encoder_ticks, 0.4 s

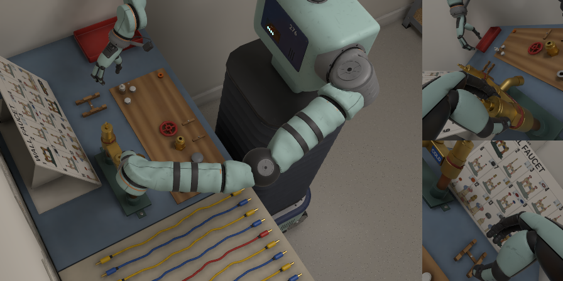R joints 63 74 -80 115 57 -55 81, 475 -252 145, 1 1 -100, 98 18 1, 45, tips 12 10 104, 21 68 105, 5 68 105. L joints 68 27 -46 49 125 -96 -44, 563 83 173, 0 0 -100, 15 99 0, 27, tips 14 -19 104, 20 -59 105, 5 -59 105. Torso joints 342. Base. Camera 813 694 1458, -32 -40 -86, -86 50 9
2766,2891,1133,3360,2693,1426,2969,45,12,10,104,21,68,105,5,68,105,2820,2350,1525,2607,3469,955,1547,27,14,-19,104,20,-59,105,5,-59,105,342,0,0,2048

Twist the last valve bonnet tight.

2765,2892,1133,3361,2692,1427,2969,45,12,10,104,20,68,105,5,68,105,2831,2337,1526,2580,3484,927,1524,34,14,-15,104,20,-63,105,5,-62,105,342,0,0,2048
